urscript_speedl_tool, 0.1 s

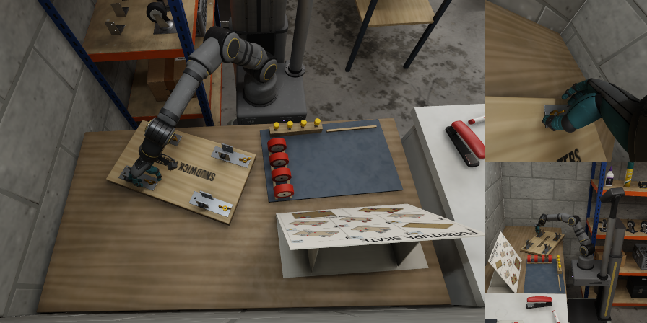R -347 816 346, 0 100 0, -90 0 -44, 46, tips 27 11 103, 20 70 105, 3 69 104. Base. Camera 890, -5 90 44, 100 5 0

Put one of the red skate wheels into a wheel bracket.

speedl(in_tool([0.134, -0.186, -0.080, -0.01, 0.00, -0.64]), a=5)
rq_move(101)
set_thumb([-0.013, 0.001, 0.003])
set_index([0.000, 0.000, 0.000])
set_middle([0.000, 0.000, 0.000])
set_base([0.000, 0.000, 0.00])
